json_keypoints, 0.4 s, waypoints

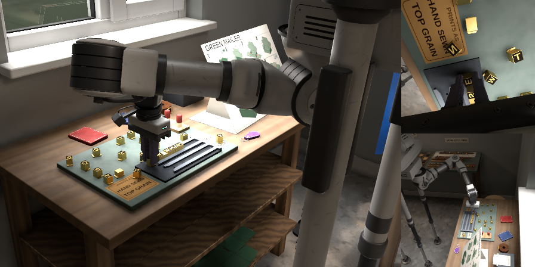R 664 10 47, 0 0 -100, 100 5 0, 17. Base. Camera -117 678 618, 60 -67 -44, -73 -68 3
{"arm": {"points": [664.4, 10.6, 166.9, 645.6, 9.5, 46.9, 682.6, 11.3, 46.8]}, "base": [0.0, 0.0, 0.000]}

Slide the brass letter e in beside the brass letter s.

{"arm": {"points": [666.4, -19.7, 166.9, 656.0, -20.3, 46.9, 676.0, -19.5, 46.8]}, "base": [-0.1, 0.1, 0.000]}
